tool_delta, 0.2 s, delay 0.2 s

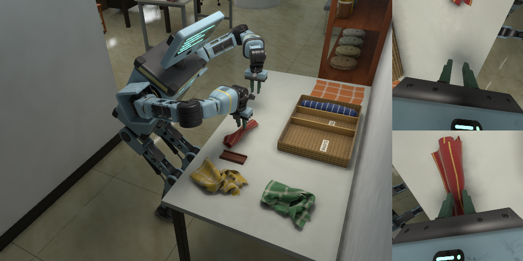R 166 965 1309, 11 98 14, 79 0 -61, 22. L 266 902 1539, 0 100 0, -88 1 47, 25. Base. Camera 1825, -4 60 80, 100 7 0

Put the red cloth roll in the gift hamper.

R501501496500500500494 L500500500 B500500500
